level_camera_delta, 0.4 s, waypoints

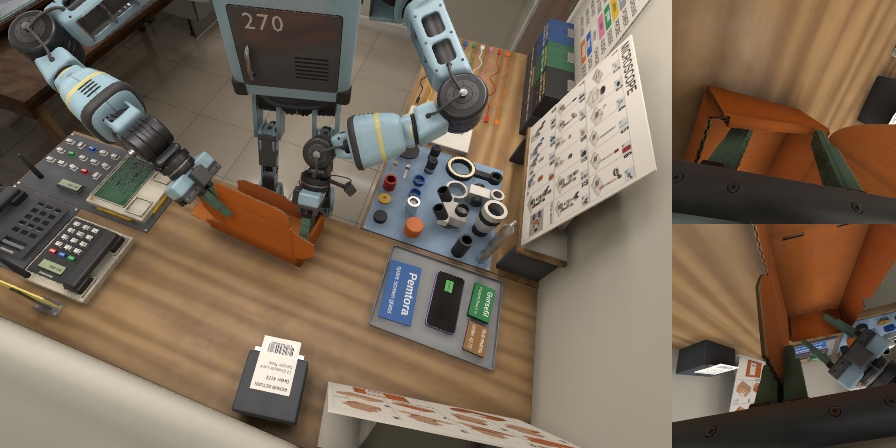R -198 664 445, 64 71 -29, 41 1 91, 3. L -24 755 441, -14 81 -56, -16 -58 -80, 64. Base. Camera 1612, 6 85 53, 100 -7 0

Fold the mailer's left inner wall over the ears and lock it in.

R499506501501498500497 L502506495498520500499
